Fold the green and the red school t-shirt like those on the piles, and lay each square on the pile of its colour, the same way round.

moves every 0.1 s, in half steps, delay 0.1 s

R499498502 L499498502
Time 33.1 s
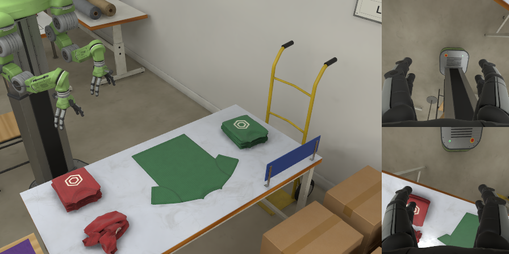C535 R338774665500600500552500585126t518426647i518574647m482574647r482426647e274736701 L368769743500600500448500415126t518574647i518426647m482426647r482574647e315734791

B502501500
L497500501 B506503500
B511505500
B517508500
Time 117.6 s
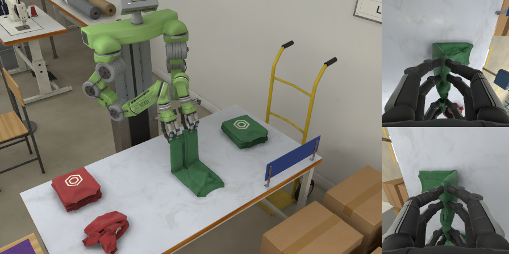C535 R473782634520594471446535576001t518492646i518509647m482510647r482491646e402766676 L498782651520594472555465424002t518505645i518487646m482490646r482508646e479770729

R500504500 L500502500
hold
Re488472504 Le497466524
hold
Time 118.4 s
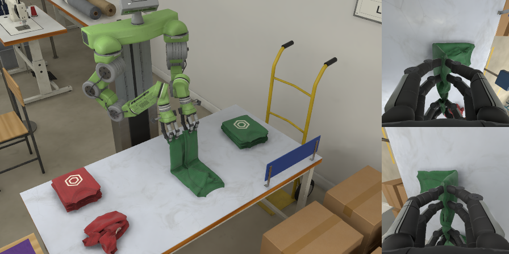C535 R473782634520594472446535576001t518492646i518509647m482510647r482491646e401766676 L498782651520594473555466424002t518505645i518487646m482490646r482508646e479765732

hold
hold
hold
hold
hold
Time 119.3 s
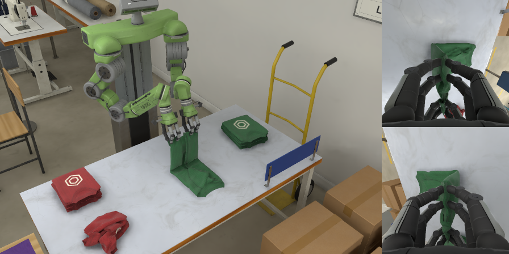C535 R476785631518595475445530578001t518492646i518509647m482510647r482491645e406766674 L500785648518595476556470423002t518505645i518487646m482490646r482508646e479765728

R529534461510500506500 L528536463509502508500
R529536461510500506500 L528536463510502506500
R528534463510498506500 L527534465510500506500
R525534464510498506500 L527536465509500508500
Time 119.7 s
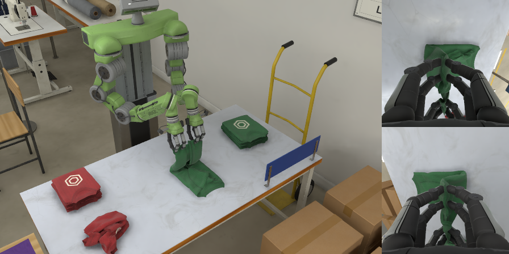C535 R482793622512598483443520579001t518492646i518509647m482510647r482491645e415766667 L507793640512598484557480420002t518505645i518487646m482489647r482507646e482765717

R524536465510500506500 L525536464509500508500
R527536465512500507500 L525536464510500506500
R527536465511500509500 L526538467512500507500
R526538467511500509500 L527538468511500509500
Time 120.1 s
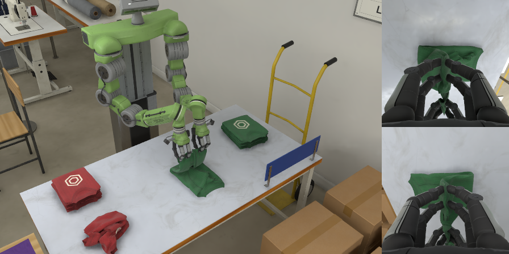C535 R488801615505600492442510581001t518492646i518509647m482510647r482491645e424765660 L512801632506600492558490419002t518505645i518487646m482489647r482507645e487765707

R526540467514500508500 L526538467513500510500
R526538467514500508500 L526538467513500510500
R526538467514500508500 L525538468513500510500
R525540468514500508500 L525540468514500508500
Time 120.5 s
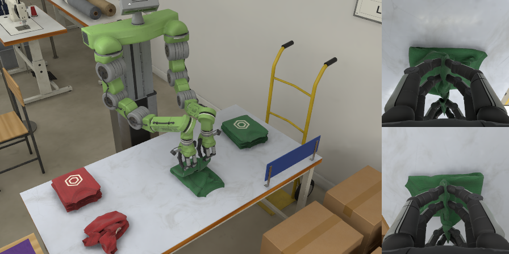C535 R493810607498600503441497581001t518492646i518509647m482510647r482492645e434763651 L518810625498600503558503419002t518505645i518487646m482489647r482507645e493762695

R525540468514500508500 L524540465514500508500
R524540465514500511500 L524540465513500510500
R525540464514500511500 L526538467514500511500
R526538467515500510500 L526538467514500511500
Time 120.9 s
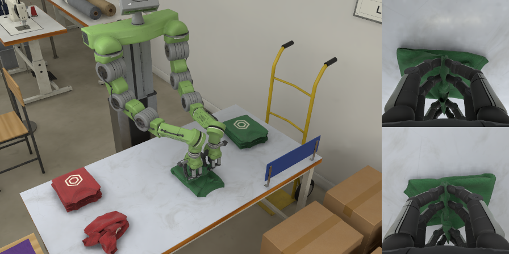C535 R498818601490599513442484580001t518492646i518509647m482510647r482492645e442759643 L522818619491599513557515420002t518505645i518487646m482489647r482507645e498758685

R519530474512502507500 L520530472511500509500
R512520481508502505500 L512520481508500505500
R504508493 L505508492503500502500
hold
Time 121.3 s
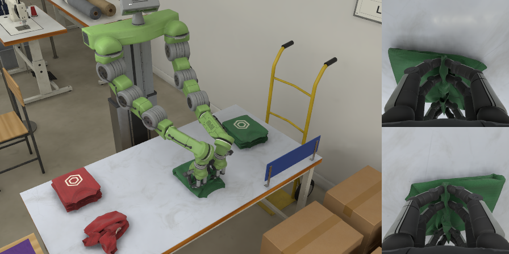C535 R502824596484596522444473578001t518492646i518509647m482510647r482492645e453748631 L526824613485596522556527421002t518505645i518487646m482489647r482507645e506748670

hold
hold
hold
hold
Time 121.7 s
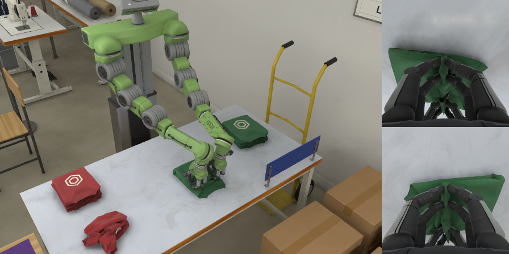C535 R502824596485597521444474579001t518492646i518509647m482510647r482492645e453748632 L526824613485597521556526421002t518505645i518487646m482489647r482507645e506748670

L498498503
hold
hold
hold
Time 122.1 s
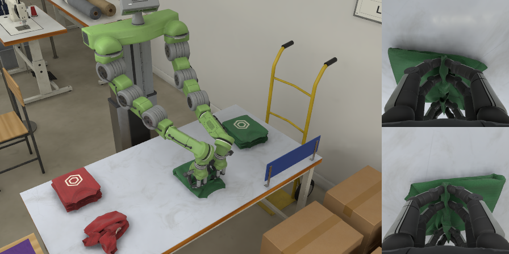C535 R502824596485597521444474579001t518492646i518509647m482510647r482492645e453748632 L526824613485597521556526421002t518505645i518487646m482489647r482507645e506748670

R495498504
hold
Rt500526484i500460471m500459471r500536476 L498498503498500499500t500477485i500539474m500540472r500465475
R497496501497500498500t500510493i500479487m500478487r500517490 L498496503497500498500t500493494i500522488m500521487r500484490
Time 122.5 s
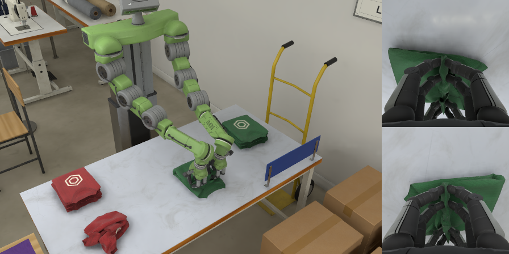C535 R502824596485597521444474579001t518492646i518509647m482510647r482492645e452749632 L526824613485597520556525421002t518505645i518487646m482489647r482507645e505749671

R497496501493500496500t500491500i500505498m500504498r500493500 L500496504495500497500t500512501i500498498m500496498r500508500
R499496502493500496500t500484501i500515499m500514499r500484501 L500494500493500496500t500519502i500489500m500487499r500517501
R500496500493500496500t500482501i500518500m500516499r500482502 L500496500493500496500t500519502i500485501m500485500r500519502
R501496498493500496500t500489501m500514500r500486502 L501496498495500497500m500487501r500515502
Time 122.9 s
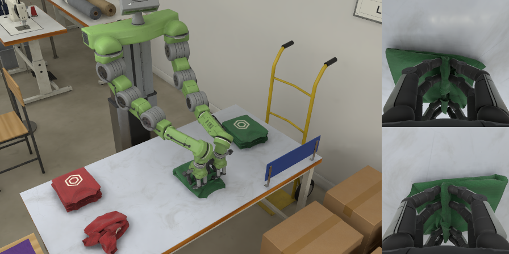C535 R502824595488598516443480580026t518478646i518520646m482520646r482480646e450752634 L527824613488598516557520420026t518522646i518480646m482480646r482520646e504752673

R500498496495500497500t500497501i500505501m500505501r500495501 L504498498495500497500t500503501i500495501m500495501r500505501
R503496495495500497500t500501500 L503498495493500496500
R503498495493500496500m500498500r500502500 L503498495494500494500t500498500i500501500m500501500r500498500
R502500497493498496500i500499500 L502498497494500494500
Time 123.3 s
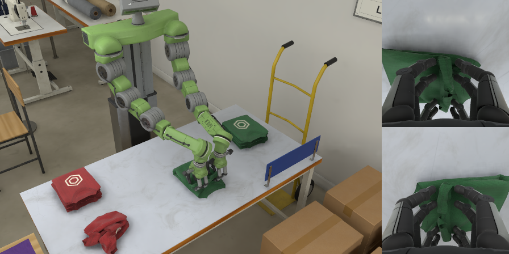C535 R503824594491599512442484580034t518475646i518525647m482526647r482474647e449754635 L528824611491599513557515420035t518525647i518475647m482474647r482526647e503754675

R503498495494500494500 L504498498493500496500m500501500
R503498495494500494500 L503498495493500496500
R503498492493500496500 L504498493495500497500
R505498492493500496500 L505498492495500497500
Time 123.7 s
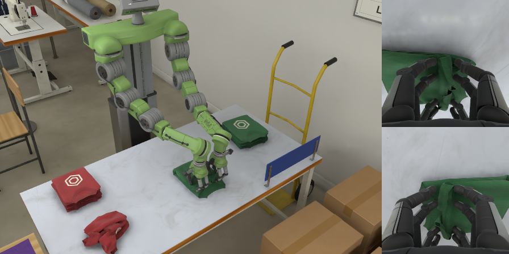C535 R504824592494600508442490581033t518475646i518525647m482524646r482476647e448755636 L529824610494599508558510419034t518525647i518475646m482475647r482525647e503755676

R507500488493500496500 L509500489493500496500
R507500488495500497500 L509502489493500496500
R510500487495500497500 L509502489493500496500
R510502487494500494500 L510500487494500494500
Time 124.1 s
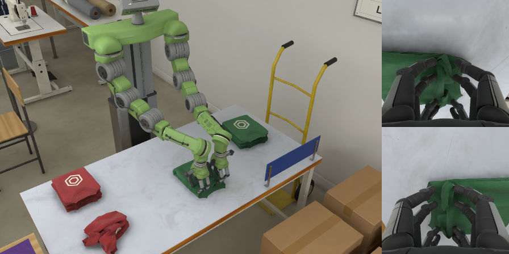C535 R506824589497600504442495581033t518475646i518525647m482524646r482476647e449755636 L531824607497600504558505419034t518525647i518475646m482475647r482525647e503755676

R508502486494500494500 L510500487494500494500
R508502486493500496500 L508502486495500497500
R506500490 L506502490497500498500
hold
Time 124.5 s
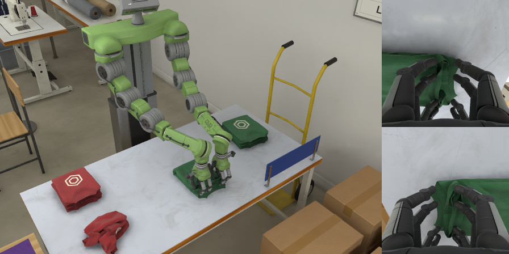C535 R509825586499600500441499581033t518475646i518525647m482524646r482476647e449755635 L533825604499600501558501419034t518525647i518475646m482475647r482525647e504754674

L500498500498500499500
hold
hold
hold
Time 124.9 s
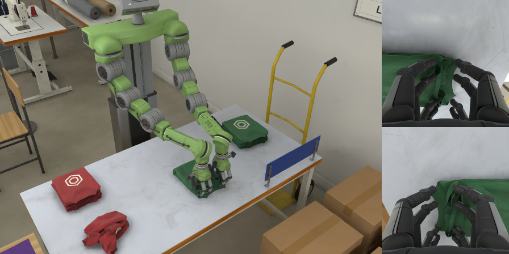C535 R509825586499600500441500581033t518475646i518525647m482524646r482476647e449755635 L533825603500600500558500419034t518525647i518475646m482475647r482525647e504755674

R501500498497500498500 L502500501498500499500
R504504493496500495500 L504504498495500497500
R504504493496500495500 L503504495495500497500
R505502492495500497500 L504504493495500497500
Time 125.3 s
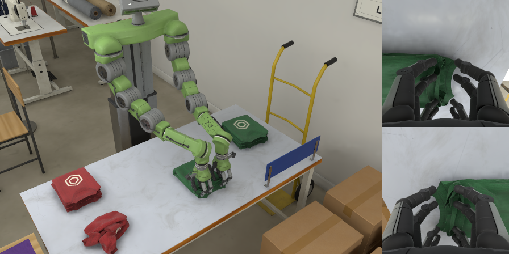C535 R510826585502600498441503581033t518475646i518525647m482524646r482476647e449755635 L534826602501600498558498419034t518525647i518475646m482475647r482525647e503755675

R505500492495500497500 L505500492495498497500
R505500492495500497500 L507500493495498497500
R505500492 L507498493495500497500
R507500493497500498500 L507500493
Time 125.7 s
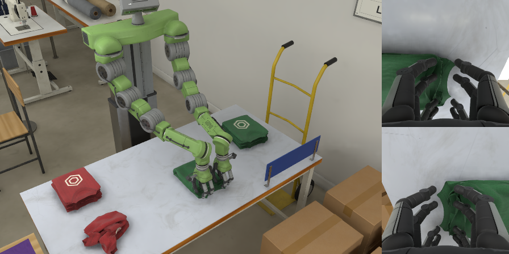C535 R511826582503600495442506581033t518475646i518525647m482524646r482476647e450755635 L536826600503600495559494419034t518525647i518475646m482475647r482525647e504755675

R505498492496500495500 L505498492498500496500
R504498493 L505498492498500496500
L502498497497500498500
R500496500498500499500
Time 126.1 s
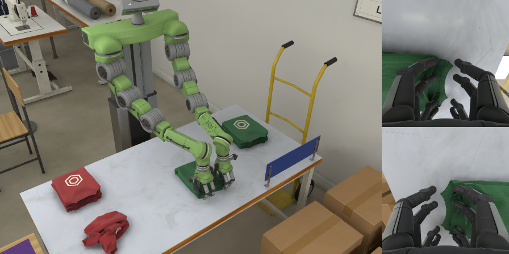C535 R513826580506600493442509581033t518475646i518525647m482524646r482476647e450754634 L537826598505600493558492419034t518525647i518475646m482475647r482525647e504754673

Li500501500
hold
hold
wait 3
R498488503t500495500i500505500m500506500r500494500 L498490503t500505500i500495501m500495500r500505500
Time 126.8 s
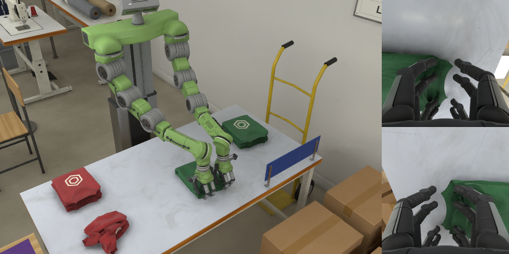C535 R513826580506600493442509581033t518475646i518525647m482524646r482476647e450754634 L537826598505600493559491419033t518525647i518475646m482475647r482525647e504755674

R498476503t500489500i500511500m500511500r500489500 L498480503t500506500i500493501m500494500r500506500
R497462505t500484500i500516500m500516500r500484500 L499466506500502500500i500494500m500495500
R495458508499502502500t500483500i500518500m500518500r500482500 L498456511i500497500
R493464515501502503500t500482500i500519500m500519500r500481500 L499454521i500500499
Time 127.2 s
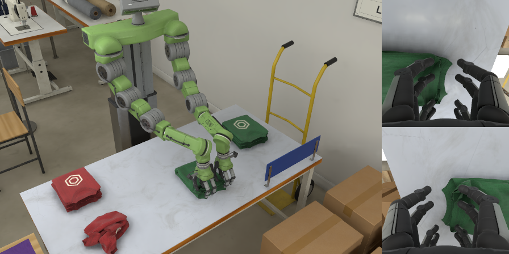C535 R513820581505600492442509581064t518460646i518539647m482539647r482461647e449755635 L537820599505600493558491419045t518531647i518469647m482470647r482530647e504755675

R494472520t500482500i500519500m500519500r500481500 L501460529
R494480525503500502500t500483500i500519499m500519500r500481499 L503468537
R495486527t500485501i500518500m500518500r500482500 L504474543
R496490528t500483500i500517500m500517500r500483500 L504480547
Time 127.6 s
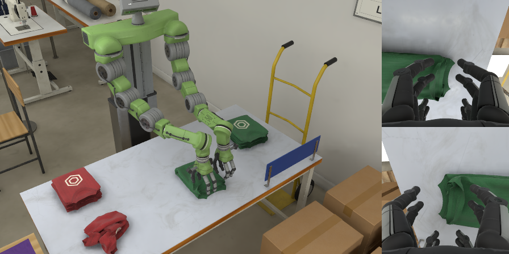C535 R512815585504600494442507581109t518438647i518562647m482563647r482437647e448756638 L538813606505600492558491419045t518531647i518470646m482470647r482531647e503758681

R496492528502502501500t500489500 L505482548
R497492527t501494499 L505482548
R496492526502500501500i500501500m500501500r500499500 L505482548
R495494527503500502500t500499500 L504484550
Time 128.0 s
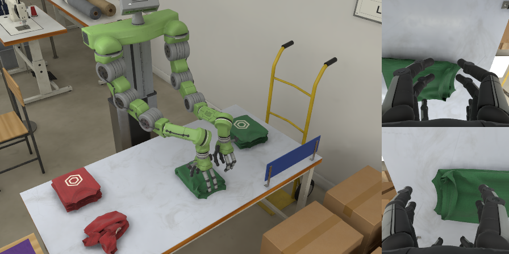C535 R511814591504600495443506582126t519427647i518574647m482574647r482426647e447758641 L539809616505600492558491419045t518531647i518470646m482470647r482531647e502762689

R496494528 L504486550
R496494528 L505488548
R496494526502500501500 L505488548
R496496526 L504488550
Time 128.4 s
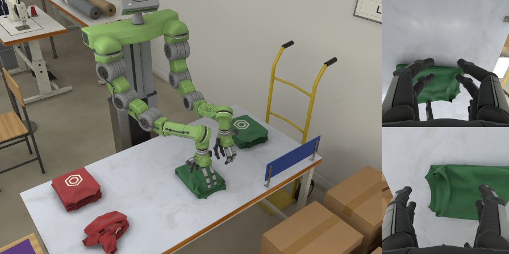C535 R511813597503600496443505582126t518426647i518574647m482574647r482426647e446759643 L541807626505600492558491419045t518531647i518470646m482470647r482531647e500764696

R496498526502502501500 L501488550
R496500526 L501490550
R496500526 L501490550
R496500526502500501500 L501490550
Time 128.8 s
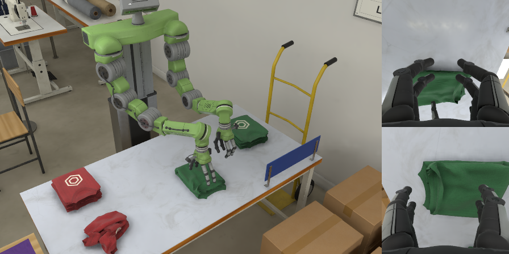C535 R510813602502600497444504583126t518426647i518574647m482574647r482426647e445761646 L541805637505600492558491419045t518531647i518470646m482470647r482531647e498765704

R497500524502502501500 L500490549
R496504526 L500492549
R496506526502502501500 L500492549
R497506524 L499494551
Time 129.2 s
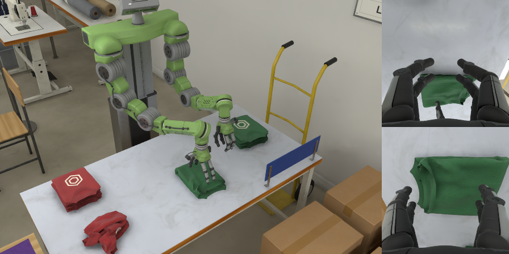C535 R510814607501600498445503583126t518426647i518574647m482574647r482426647e444762649 L542803647505600492558491419045t518531647i518470646m482470647r482531647e496766711

R495506523502502501500 L499492551
R495508523 L497494550
R498510522502500501500 L497496550
R498512522502500501500 L497496550
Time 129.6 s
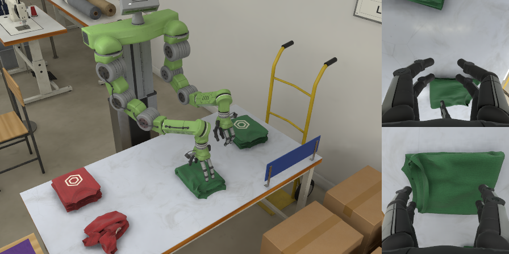C535 R510816612500600499445501584126t518426647i518574647m482574647r482426647e443764651 L541802658505600492558491419045t518531647i518470646m482470647r482531647e492767718

R496512521502502501500 L498496548
R497510517 L496498540
R497508512 L496498528
L498498515
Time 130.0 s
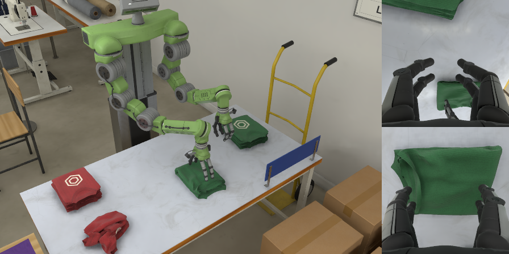C535 R509818615500600499446500584126t518426647i518574647m482574647r482426647e442765653 L541802666505600492558491419045t518531647i518470646m482470647r482531647e489767724

hold
hold
hold
hold
